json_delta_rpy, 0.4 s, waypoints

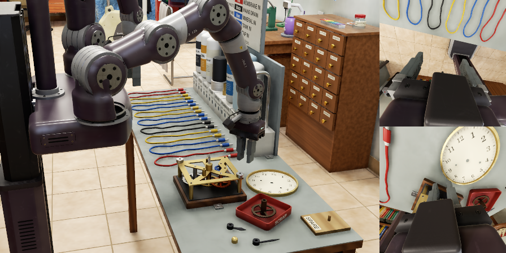R 499 -57 83, -1 0 -100, 61 -79 -1, 22. L 238 356 235, 0 -1 -100, -1 -100 1, 94. Base. Camera -47 -1241 711, 27 88 -38, 96 -29 1

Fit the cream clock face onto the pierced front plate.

{"right": {"position": {"x": 10.2, "y": -1.8, "z": -19.1}, "rotation": {"roll": 0.1, "pitch": -0.5, "yaw": 19.9}}, "left": {"position": {"x": -0.3, "y": 0.1, "z": -0.1}}, "base": {"forward": 0.0, "left": 0.2, "turn_left": 0.0}}
